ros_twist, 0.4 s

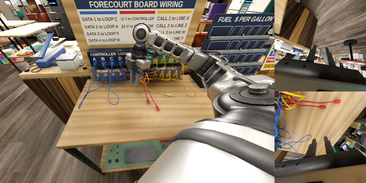R 407 -288 177, 0 20 -98, -100 0 0, 26. L 445 329 242, 65 0 -76, 0 100 0, 27. Base. Head -40 43. Camera 104 -53 473, 56 -47 -68, -64 -77 0

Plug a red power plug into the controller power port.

right_twist: {linear: {x: -0.009, y: -0.038, z: -0.052}, angular: {x: -0.18, y: -0.03, z: 0.70}}
right_gripper: {position: 0.024}
left_twist: {linear: {x: 0.000, y: 0.000, z: 0.000}, angular: {x: 0.00, y: 0.00, z: 0.00}}
left_gripper: {position: 0.027}
cmd_vel: {linear: {x: 0.000, y: 0.000}, angular: {z: 0.000}}
head: {pan: 0.00, tilt: 0.00}
